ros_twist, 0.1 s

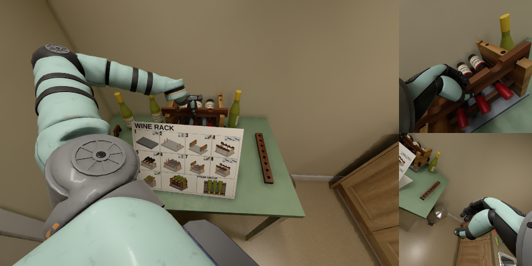R 344 -256 462, 0 0 -100, 92 38 0, 26, tips 12 20 105, 20 59 105, 6 59 105. L 451 438 204, 15 -21 -97, -77 -64 2, 9, tips 13 -30 104, 19 -52 105, 5 -52 105. Base. Head 42 46. Camera 64 54 639, 50 46 -73, 67 -75 -2

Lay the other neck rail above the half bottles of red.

right_twist: {linear: {x: 0.000, y: 0.000, z: 0.000}, angular: {x: 0.00, y: 0.00, z: 0.00}}
right_gripper: {position: 0.026}
right_thumb: {thumb_x: 0.000, thumb_y: 0.000, thumb_z: 0.000}
right_index: {index_x: 0.000, index_y: 0.000, index_z: 0.000}
right_middle: {middle_x: 0.000, middle_y: 0.000, middle_z: 0.000}
left_twist: {linear: {x: 0.001, y: -0.003, z: -0.012}, angular: {x: 0.00, y: 0.00, z: 0.00}}
left_gripper: {position: 0.000}
left_thumb: {thumb_x: 0.000, thumb_y: 0.000, thumb_z: 0.000}
left_index: {index_x: 0.000, index_y: 0.000, index_z: 0.000}
left_middle: {middle_x: 0.000, middle_y: 0.000, middle_z: 0.000}
cmd_vel: {linear: {x: 0.000, y: 0.000}, angular: {z: 0.00}}
head: {pan: 0.00, tilt: 0.00}
